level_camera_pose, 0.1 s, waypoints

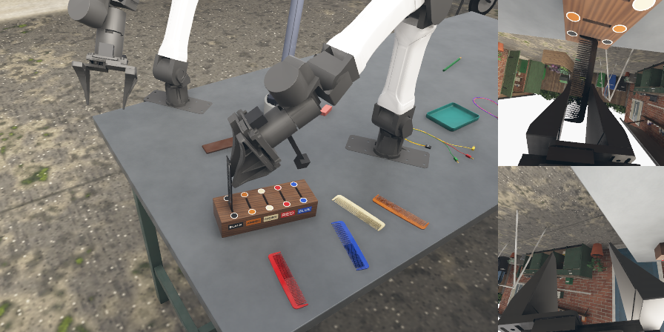R -322 481 811, -10 79 -61, 97 21 12, 75. L -19 495 568, -80 55 -25, 30 1 -95, 27. Camera 612, 1 63 77, 100 -1 0
R420620453490579439597521512075 L495624392420555475530501405027

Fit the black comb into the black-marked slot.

L495624392420555476530501405017
